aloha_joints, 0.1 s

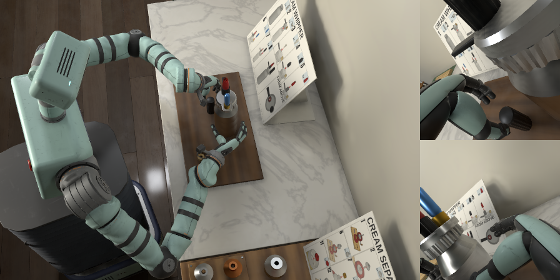R joints 30 45 -30 114 16 -23 130, 557 -97 139, 31 95 -9, 95 -31 0, 81, tips 13 -11 103, 17 89 104, 4 90 105. L joints 76 29 -53 99 89 -144 148, 555 56 114, 0 0 -100, -90 -44 0, 44, tips 13 -11 105, 20 -67 105, 5 -68 105. Torso joints 183. Base. Camera 235 -810 1469, 16 45 -88, 92 -38 -3
[1.326, 0.505, -0.921, 1.730, 1.558, -2.518, 2.576, 0.54, 0.013, -0.011, 0.105, 0.020, -0.067, 0.105, 0.005, -0.068, 0.105, 0.520, 0.784, -0.518, 1.994, 0.276, -0.400, 2.275, 1.00, 0.013, -0.011, 0.103, 0.017, 0.089, 0.104, 0.004, 0.090, 0.105, 0.183, 0.000, 0.000, 0.000]

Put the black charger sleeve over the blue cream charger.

[1.304, 0.499, -0.926, 1.728, 1.517, -2.493, 2.557, 0.55, 0.013, -0.011, 0.105, 0.020, -0.068, 0.105, 0.005, -0.068, 0.105, 0.534, 0.754, -0.527, 1.982, 0.270, -0.417, 2.270, 1.00, 0.013, -0.011, 0.104, 0.017, 0.089, 0.105, 0.003, 0.089, 0.105, 0.183, 0.000, 0.000, 0.000]
